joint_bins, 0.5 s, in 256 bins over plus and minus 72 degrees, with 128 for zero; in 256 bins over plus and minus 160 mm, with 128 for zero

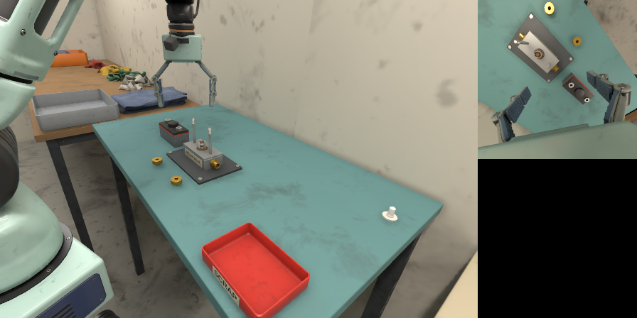R joints 19 32 49 90 -25 69 -5, 526 138 1004, 1 1 -100, -64 77 0, 129. Torso joints 307. Base. Camera -9 -376 1220, 75 46 -47, 54 -84 3

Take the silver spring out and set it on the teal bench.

156 124 143 144 125 122 71 238 128 128 128 128
